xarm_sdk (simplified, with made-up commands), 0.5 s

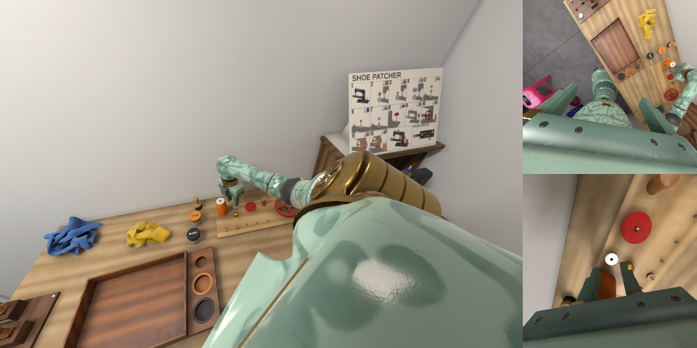R 454 -451 823, 1 2 -100, -99 17 0, 36. L 410 38 1367, 0 0 -100, 0 -100 0, 110. Base. Head -60 42. Camera 86 -73 1450, 37 -64 -67, -87 -50 0
right.set_servo_cartesian([454.2, -451.0, 822.9, -179.9, 1.2, -99.6])
right.set_gripper_position(276)
left.set_servo_cartesian([410.1, 37.9, 1366.7, -179.9, 0.1, 0.0])
left.set_gripper_position(850)
base.move(0.0, 0.0, 0.0)
head.move(-60.0, 41.9)

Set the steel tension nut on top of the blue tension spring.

right.set_servo_cartesian([454.0, -450.1, 814.5, -179.5, 1.1, -99.5])
left.set_servo_cartesian([410.0, 38.0, 1366.8, -180.0, 0.1, 0.0])
base.move(0.1, 0.1, 0.0)
